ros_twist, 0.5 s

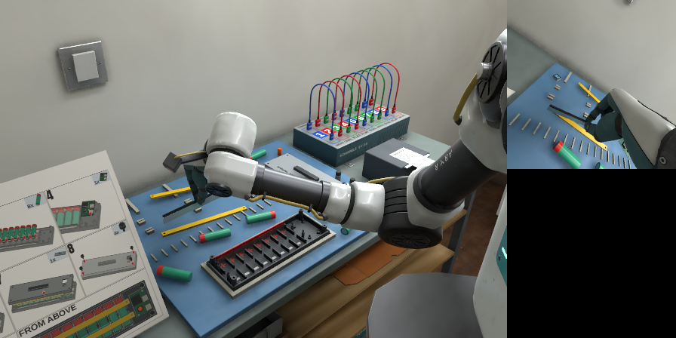R 457 -467 91, 7 -7 -99, 68 -72 10, 0, tips 15 40 124, 16 52 126, 6 45 63, -10 42 56, -22 41 51. Base. Camera 207 231 595, 16 -84 -51, -98 -18 -1

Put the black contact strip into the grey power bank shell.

twist: {linear: {x: -0.191, y: 0.069, z: -0.027}, angular: {x: 0.00, y: 0.00, z: 0.00}}
gripper: {position: 0.000}
thumb: {thumb_x: 0.000, thumb_y: 0.000, thumb_z: 0.000}
index: {index_x: 0.000, index_y: 0.000, index_z: 0.000}
middle: {middle_x: 0.000, middle_y: 0.000, middle_z: 0.000}
ring: {ring_x: 0.000, ring_y: 0.000, ring_z: 0.000}
little: {little_x: 0.000, little_y: 0.000, little_z: 0.000}
cmd_vel: {linear: {x: 0.000, y: 0.000}, angular: {z: 0.000}}
